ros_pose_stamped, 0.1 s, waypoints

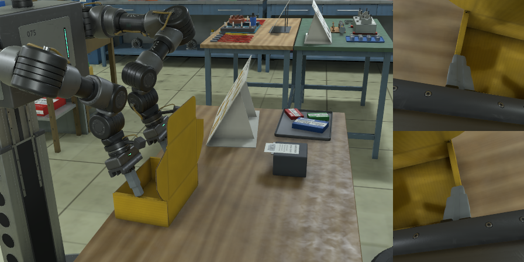R 520 -142 99, 39 0 -92, 13 -99 5, 0. L 492 95 99, 38 10 -92, 13 -99 -5, 0. Base. Camera 1185 -1060 726, -43 82 -37, 89 45 -3
right_pose: {position: {x: 0.5202, y: -0.1421, z: 0.0989}, orientation: {x: 0.977, y: 0.070, z: 0.199, w: 0.012}}
right_gripper: {position: 0.0000}
left_pose: {position: {x: 0.4918, y: 0.0950, z: 0.0986}, orientation: {x: -0.978, y: -0.059, z: -0.198, w: 0.038}}
left_gripper: {position: 0.0000}
base: {forward: 0.0000, left: 0.0000, turn_left: 0.000}

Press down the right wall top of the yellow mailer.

right_pose: {position: {x: 0.5101, y: -0.1461, z: 0.1231}, orientation: {x: 0.979, y: 0.068, z: 0.193, w: 0.011}}
right_gripper: {position: 0.0210}
left_pose: {position: {x: 0.4851, y: 0.1019, z: 0.1202}, orientation: {x: -0.980, y: -0.058, z: -0.188, w: 0.039}}
left_gripper: {position: 0.0110}
base: {forward: -0.0001, left: 0.0000, turn_left: 0.000}
